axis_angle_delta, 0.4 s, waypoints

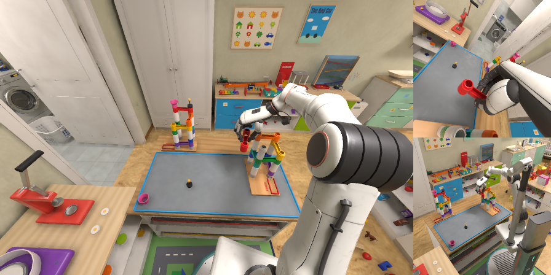R 620 166 1112, 1 1 -100, -5 100 1, 17, tips 22 47 177, 33 86 178, 9 86 178, -14 60 80, -31 59 72. Base. Camera 21 184 1633, 70 24 -68, 32 -95 0

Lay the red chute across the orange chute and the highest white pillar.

position: 4.5 -6.9 2.5; rotation: -0.08 0.04 1.00 11.9; gripper: 0.4; thumb: 0.1 1.3 -0.4; index: 0.0 -0.4 -0.2; middle: -0.1 -0.7 -0.3; ring: 0.0 0.0 0.0; little: 0.1 0.0 0.0
base: 0.0 0.0 0.0
